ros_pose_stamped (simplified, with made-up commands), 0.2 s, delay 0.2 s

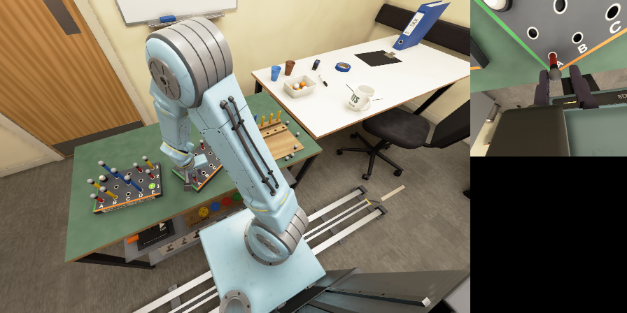R 391 169 85, 1 -2 -100, 0 -100 2, 30. Camera 6 153 698, 52 -25 -81, -43 -90 0
pose: {position: {x: 0.3911, y: 0.1692, z: 0.0847}, orientation: {x: 1.000, y: 0.001, z: 0.006, w: 0.009}}
gripper: {position: 0.0300}

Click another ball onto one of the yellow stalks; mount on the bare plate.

pose: {position: {x: 0.3885, y: 0.1528, z: 0.1135}, orientation: {x: 1.000, y: -0.007, z: 0.007, w: 0.008}}
